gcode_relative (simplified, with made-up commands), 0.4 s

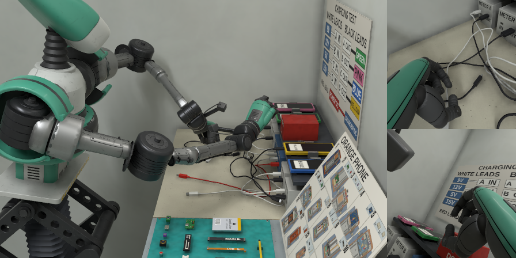R 616 300 188, 39 83 -40, 27 31 91, 7, tips 17 31 106, 18 63 107, 6 43 74, -10 40 66, -21 39 60. L 462 365 33, 38 1 -93, -4 -100 -2, 5, tips 18 -32 107, 18 -62 108, 6 -43 74, -10 -40 66, -21 -39 59. Base. Camera 503 -1185 714, -8 93 -36, 100 8 -2

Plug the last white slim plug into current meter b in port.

T2 G91 G1 X10.8 Y-0.7 Z-25.7 A0.1 B0.0 C1.2 S5.7
